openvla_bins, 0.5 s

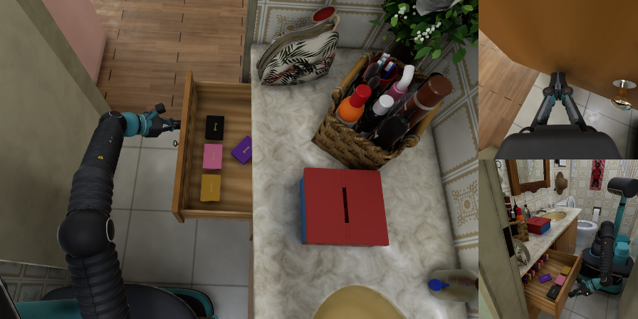R -203 -118 1139, 73 -7 69, 38 87 -32, 0. Camera 1062, 4 -36 -93

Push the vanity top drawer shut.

184 130 130 128 128 128 1
